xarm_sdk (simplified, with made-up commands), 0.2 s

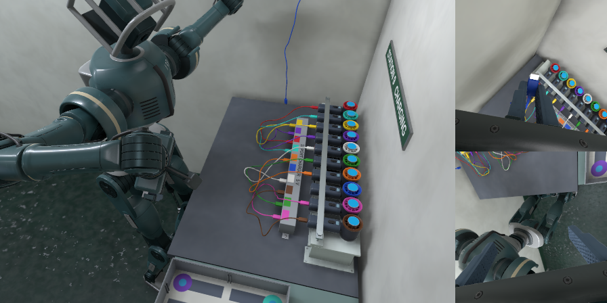R 356 -313 469, -28 52 -81, 14 -81 -57, 110. L 409 584 579, 40 34 -85, 68 -73 3, 14. Base. Camera 706 -708 1012, -32 65 -69, 90 43 -1
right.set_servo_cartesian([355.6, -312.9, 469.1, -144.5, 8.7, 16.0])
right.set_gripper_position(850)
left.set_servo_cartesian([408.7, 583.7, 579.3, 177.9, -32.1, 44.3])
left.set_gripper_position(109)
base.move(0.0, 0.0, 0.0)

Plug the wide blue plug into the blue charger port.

right.set_servo_cartesian([355.5, -313.1, 469.4, -144.5, 8.7, 16.0])
left.set_servo_cartesian([406.8, 533.4, 622.4, 189.2, -38.8, 20.7])
left.set_gripper_position(0)
